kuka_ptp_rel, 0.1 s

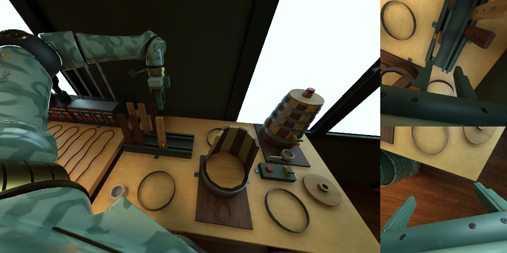R joints 115 79 -96 125 -122 120 132, 373 -358 289, 1 0 -100, 81 -59 1, 110. L joints 124 58 -119 90 -103 107 -66, 485 369 272, -12 -7 -99, 85 51 -14, 40. Torso joints 315. Base. Head 29 45. Camera 146 39 593, 62 34 -71, 49 -87 0

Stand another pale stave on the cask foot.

L: PTP_REL {A1 -0.28, A2 0.35, A3 -1.36, A4 -4.18, A5 -0.34, A6 0.84, A7 -7.00}
